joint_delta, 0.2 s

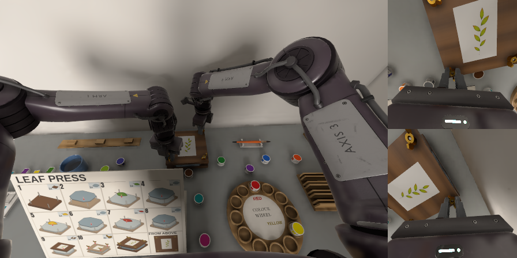R joints 110 -1 -143 64 -46 40 -82, 609 -67 73, 0 1 -100, 90 -44 -1, 13. L joints 101 23 -110 98 -73 8 146, 467 77 73, 0 0 -100, -32 -95 0, 13. Torso joints 691. Base. Camera 137 -3 601, 67 -4 -74, -6 -100 0

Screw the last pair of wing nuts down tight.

R501502502503498495504487 L500500499501498500499487 B500500500
